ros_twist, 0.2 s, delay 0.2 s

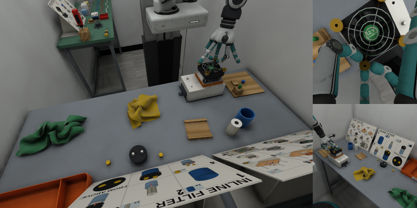R 421 156 150, 21 -20 -96, -97 -11 -20, 24, tips 0 -19 132, 110 -36 132, 12 16 133, -12 16 133, -109 -36 133. Base. Camera 979 -234 578, -64 9 -76, 20 98 -6

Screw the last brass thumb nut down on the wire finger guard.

twist: {linear: {x: 0.001, y: 0.000, z: -0.004}, angular: {x: -0.30, y: 0.32, z: 1.36}}
gripper: {position: 0.019}
thumb: {thumb_x: 0.000, thumb_y: 0.015, thumb_z: 0.000}
index: {index_x: 0.000, index_y: 0.000, index_z: 0.000}
middle: {middle_x: -0.010, middle_y: -0.014, middle_z: 0.001}
ring: {ring_x: 0.010, ring_y: -0.012, ring_z: 0.004}
little: {little_x: 0.000, little_y: 0.000, little_z: 0.000}
cmd_vel: {linear: {x: 0.000, y: 0.000}, angular: {z: 0.00}}
